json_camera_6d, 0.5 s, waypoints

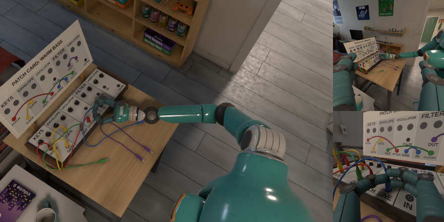R -293 -6 1106, -99 -10 -7, 6 -89 46, 0, tips 0 -10 129, 12 4 130, -12 9 130. L -159 360 606, 4 -83 55, 98 13 13, 126, tips 0 75 145, 12 -74 147, -12 -74 147. Base. Camera 1071, 15 -48 -86
{"right": {"position": [-0.293, -0.006, 1.106], "rotation": [0.109, -0.453, -0.885, 0.057, -0.886, 0.461], "gripper": 0.000, "thumb": [0.000, -0.010, 0.129], "index": [0.012, 0.004, 0.130], "middle": [-0.012, 0.009, 0.130]}, "left": {"position": [-0.159, 0.360, 0.606], "rotation": [0.178, -0.540, -0.823, 0.983, 0.130, 0.128], "gripper": 0.126, "thumb": [0.000, 0.075, 0.145], "index": [0.012, -0.074, 0.147], "middle": [-0.012, -0.074, 0.147]}, "base": [0.000, 0.000, 0.000]}

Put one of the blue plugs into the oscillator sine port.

{"right": {"position": [-0.293, -0.005, 1.107], "rotation": [0.108, -0.453, -0.885, 0.057, -0.886, 0.461], "gripper": 0.021, "thumb": [0.000, -0.020, 0.130], "index": [0.012, 0.018, 0.130], "middle": [-0.012, 0.018, 0.130]}, "left": {"position": [-0.159, 0.360, 0.607], "rotation": [0.177, -0.540, -0.823, 0.984, 0.129, 0.127], "gripper": 0.126, "thumb": [0.000, 0.075, 0.145], "index": [0.012, -0.074, 0.147], "middle": [-0.012, -0.074, 0.147]}, "base": [0.000, 0.000, 0.000]}
